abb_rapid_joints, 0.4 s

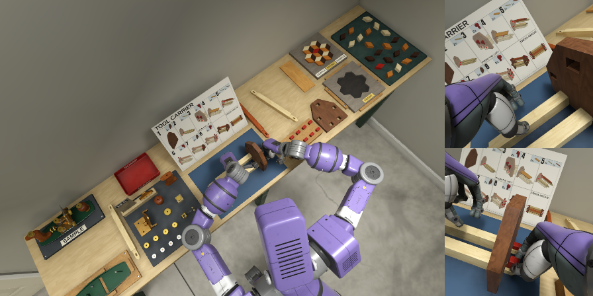R joints 92 77 -57 115 74 -56 49, 526 -273 60, 1 33 -94, 100 -5 -1, 1, tips 15 35 123, 17 57 125, 6 45 62, -10 43 56. L joints 116 4 -77 83 50 -85 71, 577 -127 81, -4 -9 -100, -99 11 3, 30, tips 15 -24 124, 24 -69 125, 6 -70 125, -10 -40 67. Torso joints 331. Base. Camera 224 85 1349, 33 -16 -93, -60 -80 -8
T_ROB_R: MoveAbsJ [91.9,77.3,-57.1,115.3,73.6,-56.0,48.6], vmax, fine, tool0;
T_ROB_R: g_MoveTo 1.1;
T_ROB_R: Set_thumb [15.1,35.1,123.4];
T_ROB_R: Set_index [16.5,57.4,124.8];
T_ROB_R: Set_middle [6.5,45.0,62.5];
T_ROB_R: Set_ring [-10.0,42.7,55.9];
T_ROB_L: MoveAbsJ [116.3,4.1,-76.8,83.4,50.1,-85.1,71.2], vmax, fine, tool0;
T_ROB_L: g_MoveTo 30.1;
T_ROB_L: Set_thumb [15.2,-24.3,124.1];
T_ROB_L: Set_index [23.9,-69.2,125.0];
T_ROB_L: Set_middle [6.2,-69.6,125.2];
T_ROB_L: Set_ring [-9.7,-40.0,66.5];
Set_torso [330.6];
Set_base [0.0,0.0,0.0];

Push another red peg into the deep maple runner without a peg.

T_ROB_R: MoveAbsJ [91.7,75.1,-58.2,116.5,67.8,-59.2,51.0], vmax, fine, tool0;
T_ROB_R: g_MoveTo 0.0;
T_ROB_R: Set_thumb [19.4,65.0,109.4];
T_ROB_R: Set_index [21.7,28.1,109.4];
T_ROB_R: Set_middle [6.4,44.5,62.8];
T_ROB_R: Set_ring [-9.9,42.0,56.5];
T_ROB_L: Set_thumb [15.0,-24.3,124.0];
T_ROB_L: Set_index [23.7,-69.4,125.2];
T_ROB_L: Set_middle [6.2,-69.6,125.1];
T_ROB_L: Set_ring [-9.8,-39.9,66.6];
Set_base [0.0,0.1,0.0];
